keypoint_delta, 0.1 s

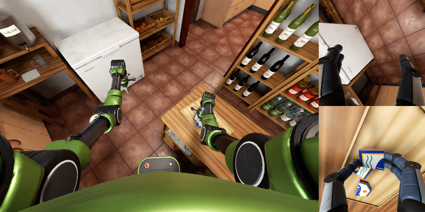R 320 947 389, 0 100 2, 35 -2 94, 53, tips 0 -35 145, 12 35 146, -12 35 146. L -254 773 614, -2 88 48, 4 48 -88, 126, tips 0 75 145, 12 -74 147, -12 -74 147. Base. Camera 997, 0 88 47, 100 0 0

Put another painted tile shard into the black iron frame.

R540495436508503533507496501t500511498i500490498m500490498 L500500500 B500500500
